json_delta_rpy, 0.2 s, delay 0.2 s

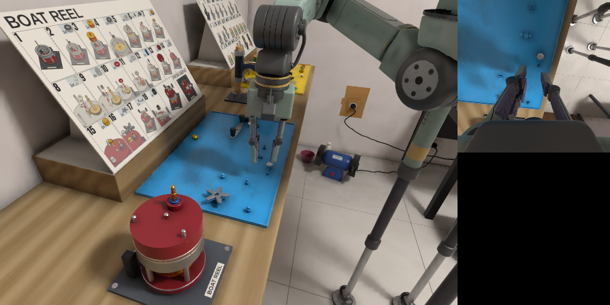R 536 21 69, 0 1 -100, -99 12 0, 27. Camera 586 512 387, 5 -84 -55, -100 -6 1

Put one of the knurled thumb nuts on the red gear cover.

{"arm": {"position": {"x": -2.7, "y": -4.9, "z": -4.9}, "rotation": {"roll": 0.3, "pitch": -0.2, "yaw": -2.0}}}
